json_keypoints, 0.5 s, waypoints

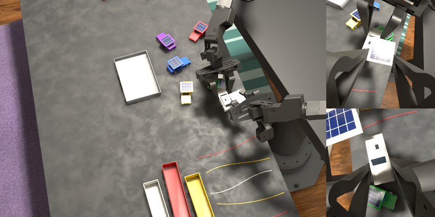R 416 16 900, 6 57 -82, 100 -7 2, 34. L 390 86 948, 1 -69 -72, -100 -4 2, 44. Camera 852 690 2202, -15 -47 -87, -92 38 -5
{"right": {"points": [408.8, -52.0, 999.0, 388.9, 18.2, 899.9, 442.8, 14.2, 901.0]}, "left": {"points": [389.4, 169.1, 1034.6, 358.5, 85.0, 948.6, 422.3, 87.5, 947.0]}}

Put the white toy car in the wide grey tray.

{"right": {"points": [389.2, -36.3, 1009.6, 366.4, 30.9, 909.8, 415.6, 30.8, 910.6]}, "left": {"points": [389.4, 169.0, 1034.8, 363.5, 85.2, 948.6, 417.4, 87.3, 947.3]}}
